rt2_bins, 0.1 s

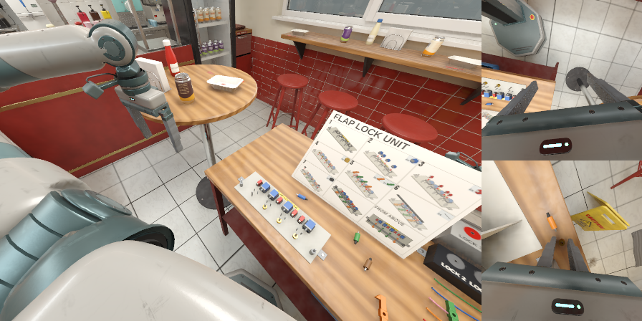R 683 -437 14, 0 0 -100, 62 -78 0, 30. L 348 449 231, 0 0 -100, 0 100 0, 128. Base. Camera 124 38 573, 59 32 -74, 48 -88 0

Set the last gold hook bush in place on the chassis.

0 128 128 128 128 128 128 255 128 128 128 128 128 128 0 128 128 128
